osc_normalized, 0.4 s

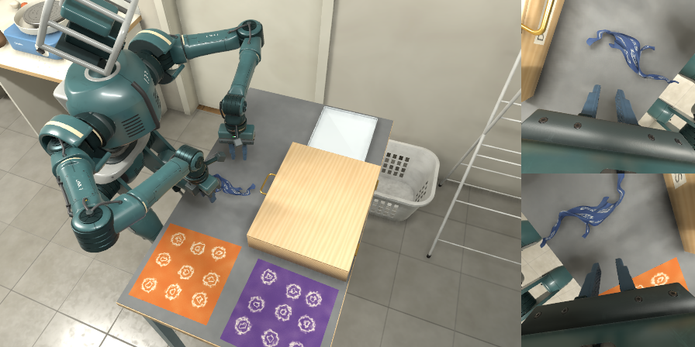R 366 -104 84, 4 11 -99, 96 -28 1, 28. L 388 81 80, 3 -10 -99, -96 -29 0, 28. Base. Camera 827 -661 1091, -27 55 -79, 92 38 -5

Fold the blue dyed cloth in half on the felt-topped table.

[-0.026, 0.079, -0.042, -0.025, 0.030, -0.238, 0.55, 0.021, 0.031, 0.000, 0.014, 0.012, 0.122, 0.53, 0.000, 0.000, 0.000]
